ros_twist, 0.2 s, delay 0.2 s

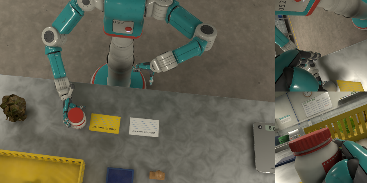R 476 -146 55, 50 85 -16, 86 -46 21, 63, tips 10 -19 75, 14 82 75, 3 81 76, -8 81 74, -19 78 60. L 329 103 194, 47 -17 -86, 73 63 28, 63, tips 10 13 79, 13 -71 81, 3 -74 80, -8 -74 78, -19 -73 65. Camera 829 16 1337, -36 5 -93, -8 99 9

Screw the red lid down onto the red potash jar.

right_twist: {linear: {x: -0.044, y: -0.072, z: 0.008}, angular: {x: 0.00, y: 0.00, z: 0.00}}
right_gripper: {position: 0.063}
right_thumb: {thumb_x: -0.001, thumb_y: -0.008, thumb_z: -0.005}
right_index: {index_x: 0.000, index_y: 0.009, index_z: -0.009}
right_middle: {middle_x: 0.000, middle_y: 0.011, middle_z: -0.006}
right_ring: {ring_x: 0.000, ring_y: 0.009, ring_z: -0.004}
right_little: {little_x: -0.005, little_y: 0.004, little_z: -0.010}
left_twist: {linear: {x: 0.000, y: 0.000, z: 0.000}, angular: {x: 0.00, y: 0.00, z: 0.00}}
left_gripper: {position: 0.063}
left_thumb: {thumb_x: 0.000, thumb_y: 0.000, thumb_z: 0.000}
left_index: {index_x: 0.000, index_y: 0.000, index_z: 0.000}
left_middle: {middle_x: 0.000, middle_y: 0.000, middle_z: 0.000}
left_ring: {ring_x: 0.000, ring_y: 0.000, ring_z: 0.000}
left_little: {little_x: 0.000, little_y: 0.000, little_z: 0.000}
